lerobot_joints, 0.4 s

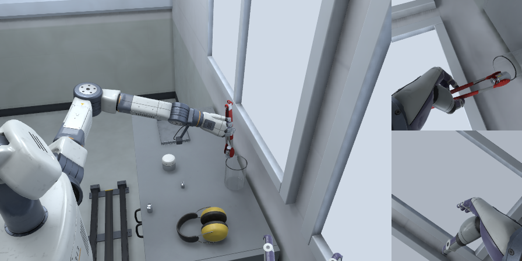R joints 35 31 0 135 28 -59 110, 544 -202 1442, 59 79 17, 78 -61 12, 96, tips 15 -12 123, 21 106 124, 4 106 125, -13 107 122, -28 104 102. L joints -53 100 43 98 56 -10 -34, 647 493 1198, 78 47 -41, -52 86 1, 13, tips 15 -25 124, 15 -61 125, 7 -45 63, -10 -42 56, -22 -42 51. Torso joints 824. Base. Camera 290 -492 1953, 18 79 -59, 98 -22 0
{"right_j1.pos": 34.8, "right_j2.pos": 30.8, "right_j3.pos": -0.3, "right_j4.pos": 134.5, "right_j5.pos": 28.2, "right_j6.pos": -59.0, "right_j7.pos": 109.8, "right_grip.pos": 100, "right_thumb_x.pos": 14.9, "right_thumb_y.pos": -12.0, "right_thumb_z.pos": 123.1, "right_index_x.pos": 21.1, "right_index_y.pos": 105.6, "right_index_z.pos": 124.2, "right_middle_x.pos": 3.9, "right_middle_y.pos": 106.3, "right_middle_z.pos": 125.3, "right_ring_x.pos": -12.5, "right_ring_y.pos": 106.7, "right_ring_z.pos": 121.6, "right_little_x.pos": -28.1, "right_little_y.pos": 104.4, "right_little_z.pos": 102.2, "left_j1.pos": -53.4, "left_j2.pos": 100.3, "left_j3.pos": 42.8, "left_j4.pos": 98.0, "left_j5.pos": 55.7, "left_j6.pos": -10.2, "left_j7.pos": -34.3, "left_grip.pos": 13, "left_thumb_x.pos": 15.1, "left_thumb_y.pos": -24.8, "left_thumb_z.pos": 124.3, "left_index_x.pos": 15.4, "left_index_y.pos": -60.8, "left_index_z.pos": 125.2, "left_middle_x.pos": 6.9, "left_middle_y.pos": -44.5, "left_middle_z.pos": 62.9, "left_ring_x.pos": -10.4, "left_ring_y.pos": -42.2, "left_ring_z.pos": 56.2, "left_little_x.pos": -22.0, "left_little_y.pos": -42.0, "left_little_z.pos": 51.1, "t1.pos": 823.9, "forward.pos": 0.0, "left.pos": 0.0, "turn_left.pos": 0.0}

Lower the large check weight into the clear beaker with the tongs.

{"right_j1.pos": 35.3, "right_j2.pos": 30.9, "right_j3.pos": -0.3, "right_j4.pos": 134.6, "right_j5.pos": 28.4, "right_j6.pos": -59.5, "right_j7.pos": 109.9, "right_grip.pos": 100, "right_thumb_x.pos": 14.9, "right_thumb_y.pos": -12.0, "right_thumb_z.pos": 123.1, "right_index_x.pos": 21.1, "right_index_y.pos": 105.6, "right_index_z.pos": 124.3, "right_middle_x.pos": 3.9, "right_middle_y.pos": 106.3, "right_middle_z.pos": 125.3, "right_ring_x.pos": -12.6, "right_ring_y.pos": 106.7, "right_ring_z.pos": 121.6, "right_little_x.pos": -28.1, "right_little_y.pos": 104.4, "right_little_z.pos": 102.2, "left_j1.pos": -58.3, "left_j2.pos": 104.6, "left_j3.pos": 47.1, "left_j4.pos": 97.8, "left_j5.pos": 42.8, "left_j6.pos": -11.2, "left_j7.pos": -19.0, "left_grip.pos": 0, "left_thumb_x.pos": 15.6, "left_thumb_y.pos": -45.6, "left_thumb_z.pos": 118.4, "left_index_x.pos": 18.6, "left_index_y.pos": -41.1, "left_index_z.pos": 117.4, "left_middle_x.pos": 6.9, "left_middle_y.pos": -44.1, "left_middle_z.pos": 63.2, "left_ring_x.pos": -10.6, "left_ring_y.pos": -42.4, "left_ring_z.pos": 56.1, "left_little_x.pos": -21.5, "left_little_y.pos": -41.5, "left_little_z.pos": 51.4, "t1.pos": 821.5, "forward.pos": 0.0, "left.pos": 0.1, "turn_left.pos": 0.0}
